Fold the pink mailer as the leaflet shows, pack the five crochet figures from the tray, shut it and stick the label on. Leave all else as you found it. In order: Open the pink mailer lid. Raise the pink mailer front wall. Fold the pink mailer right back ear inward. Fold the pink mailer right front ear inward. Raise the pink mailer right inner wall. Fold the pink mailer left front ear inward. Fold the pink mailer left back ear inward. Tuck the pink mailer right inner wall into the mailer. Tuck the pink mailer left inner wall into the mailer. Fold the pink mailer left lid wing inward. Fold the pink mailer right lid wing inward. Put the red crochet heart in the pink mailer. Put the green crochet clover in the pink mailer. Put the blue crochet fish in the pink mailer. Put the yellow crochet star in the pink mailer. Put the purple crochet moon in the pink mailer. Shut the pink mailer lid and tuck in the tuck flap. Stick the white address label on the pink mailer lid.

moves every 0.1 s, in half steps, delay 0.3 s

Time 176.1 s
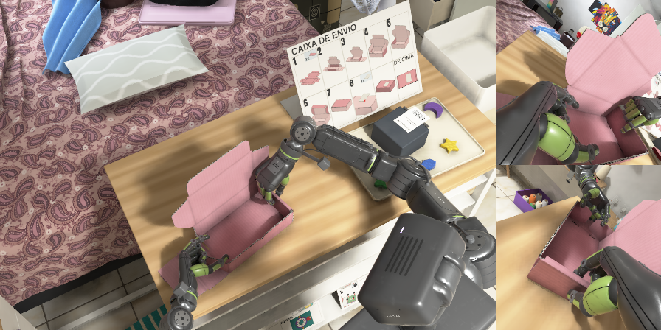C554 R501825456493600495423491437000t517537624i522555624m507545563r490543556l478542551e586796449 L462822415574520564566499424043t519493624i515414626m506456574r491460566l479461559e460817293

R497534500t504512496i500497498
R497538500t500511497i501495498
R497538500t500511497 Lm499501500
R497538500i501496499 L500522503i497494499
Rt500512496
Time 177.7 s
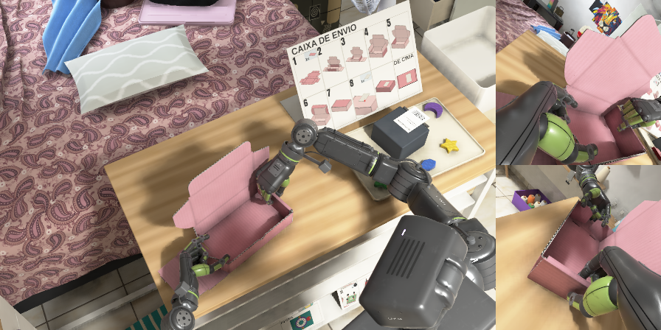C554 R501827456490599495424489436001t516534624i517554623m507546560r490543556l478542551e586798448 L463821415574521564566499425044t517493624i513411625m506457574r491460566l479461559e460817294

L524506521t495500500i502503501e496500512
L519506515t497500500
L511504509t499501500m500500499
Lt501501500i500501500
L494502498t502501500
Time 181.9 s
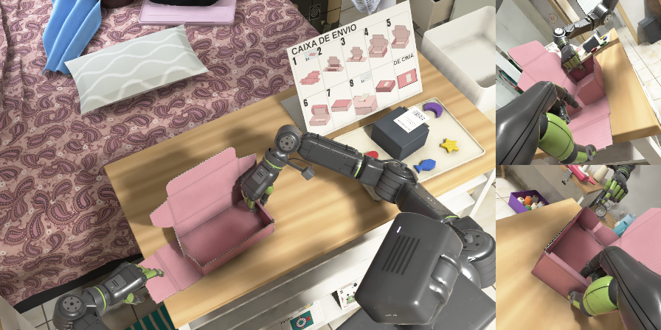C554 R490827450491599494423489437000t516536624i517556623m507546561r490543556l478542551e579796446 L423822389533590530435544438043t515493624i515413625m506457574r491460566l479461559e445797316

hold
R503502500t500512496 L497502508500496500500t500498500i500502500
R503498500t500506498i501496498m500500501 L490508513500494500500t500489500i500512500
R503488500t500499500i500501500 L488510516501492498500
R501472498t500497500i500502500 L489508517503492500500t500496500i500504500
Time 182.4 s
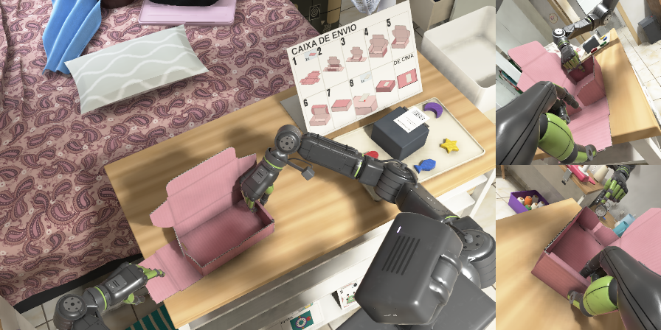C554 R490827450491599494423489437000t516536624i517556623m507546561r490543556l478542551e579796446 L423822389533590530435544438043t515493624i515413625m506457574r491460566l479461559e445798316

R498446496t500495500i500504500 L488508516502490501500t501484498i502515498m500500498r499500498l500499498
R493428490501502498500t499491500i499509501m500500502r500499502l500499501 L489508514500490500500t500498500i500501500m500499500r499500500l501500500
R472438474502506497500i499509501m500498506r500498506l501498505 L491508515501492498500t500498500i500504500l500500501
R452464458504512495500i499506501m500499506r500499504l500499504 L489508517503492500500t500505501i499494501m500500501
R439486451505516494500i499503501m500498508r501497504l500499503 L487510517503492500500
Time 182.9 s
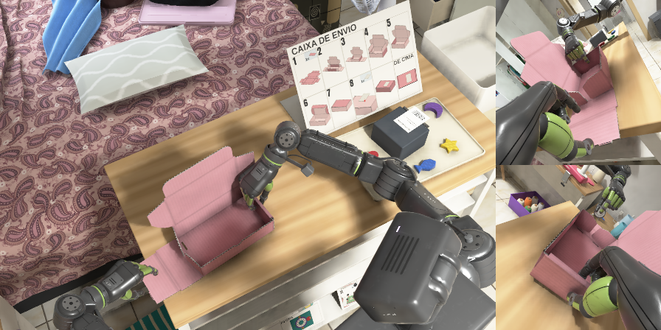C554 R490821450492599494423489437004t516533624i517559624m507546562r490543556l478542551e578794447 L419825393531589533440545434026t515482624i515425625m506457574r490460565l478461559e446797319

R441494452506514492500m500500506r500498504l500500502 L489508514501492498500
R463498469504508495500m500500502r500499505 L495504509500494500500
R491498488503504500500m499500502l501500502
hold
R504498501l500500502
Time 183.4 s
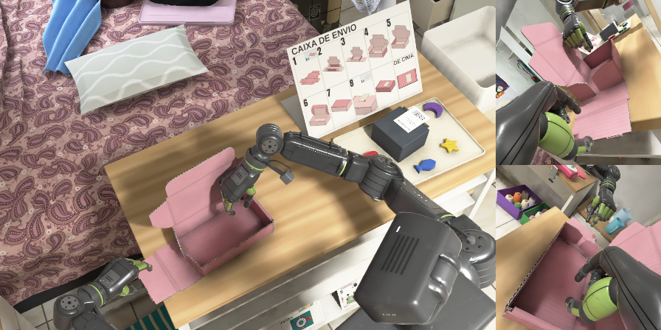C554 R477813440497600497417496445016t516525624i515568625m507543572r490540563l478540556e567788445 L416828398530588537446547430025t515481625i515425626m507457574r490460566l478461560e446796324

Rm500500501
hold
R504496498 L501496498
Rl501499501 L501496498
hold
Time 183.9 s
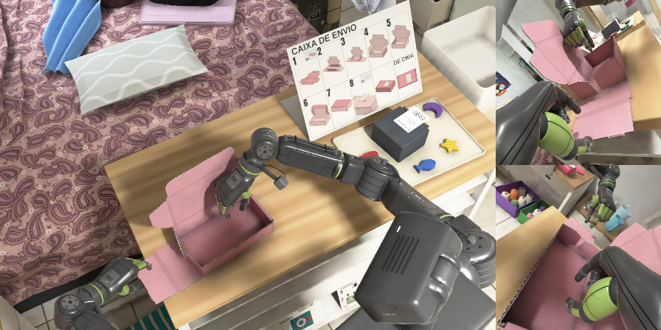C554 R475812438497600499416497446016t516525624i515569625m506543573r490540566l478540559e565788444 L415828398529588537447547430025t515481625i515425626m507457574r490460566l478461560e446797324

hold
L504496498
hold
Rt499499500i500502500m500500501
Rt499491502i500511502m500501510
Rt499478502i502520502m499515535
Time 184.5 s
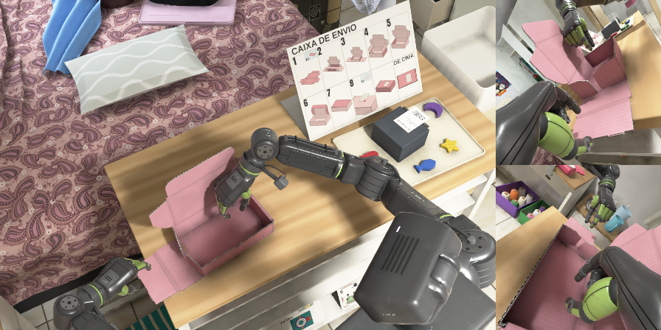C554 R476812438497600499416497446016t516525624i515569625m506543574r490540566l479539560e566788444 L415828398529588537447547430025t515481625i515425626m507457574r490460566l478461560e446796324

Rt500469500i505528500m498537547
Rt501472497i507525497m500554538
Ri506517497m501544517
Ri504507498m502529503
Rt500497499m501514499
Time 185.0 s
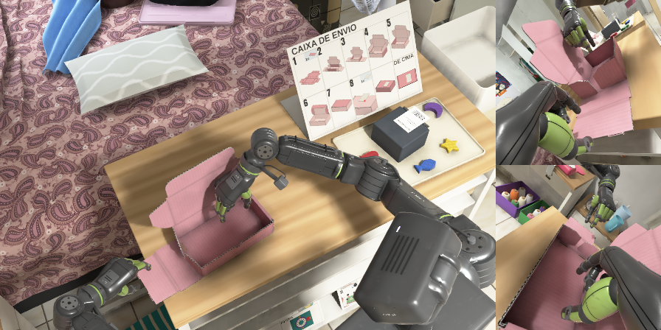C554 R476812438497600499416497446053t514505626i517589628m505556609r490540566l479539560e566788444 L415828398529588537447547430025t515481625i515425626m507457574r490460566l478461560e446796324

hold
hold
hold
hold
hold
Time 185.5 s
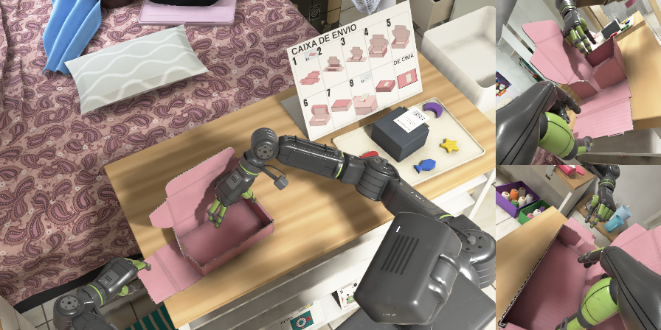C554 R476812438497600499416497446096t515488623i524606624m506606625r490540566l479539560e565788444 L415828398529588537447547430025t515481625i515425626m507457574r490460566l478461560e446796324

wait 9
R501498498t500502501i500499501m500498501 L503498500
R497504498t500517501i500488501m500487500 L503504500
R491510495498498499500i500487501m500487500 L506510499
R490514497t500513500i500487500m500488500 L506514499
R494516498t500512500i500489500m500488500 L506514499
R498520499t500515500i500488500m500488500 L506514499500498500500
R503520500t500514500i500488500m500488500 L506514499
R504520501t500511500i500488500m500488500 L506514499
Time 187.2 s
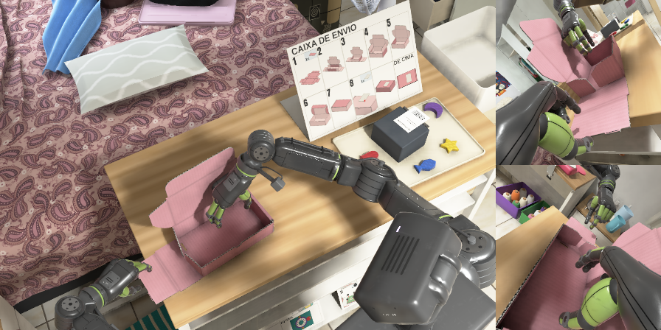C554 R474814438498600498416497446074t515504624i524592625m506593625r490540566l479539560e563788443 L415830398529588537447547430025t515481625i515425626m507457574r490460566l478461560e446797324

R506520502t500509500i500488500m500488500 L506514499
R504520501t500508500i500488500m500488500 L504514501
R506518499t500509500i500488500m500488500 L503512500
R504510498t500510500i500489500m500488500 L504506498
R503502500t500509500i500494500m500495500
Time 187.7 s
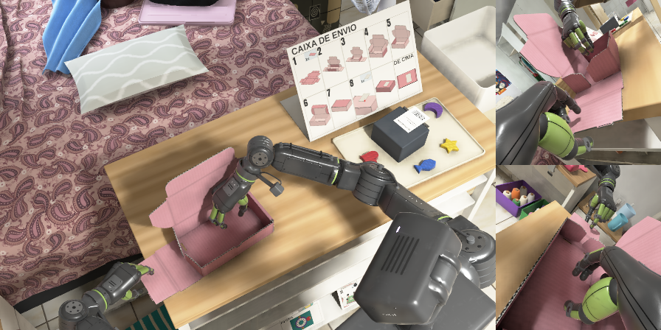C554 R473820438498600498416497446037t515522624i524573626m506574625r490540566l479539560e564791442 L416835398529588537447547429025t515481625i515425626m507457574r490460566l478461560e447799324

Rt500503500i500496500m500495500
Rt500501499i500497499m500498499
Rt501509497i499493498m500493498r500500498l500500498
Rt500504499i500498499m500498499r500500499l500500499
R504498501t501510498i499496499m500496499r500501498l500501498 L504496501
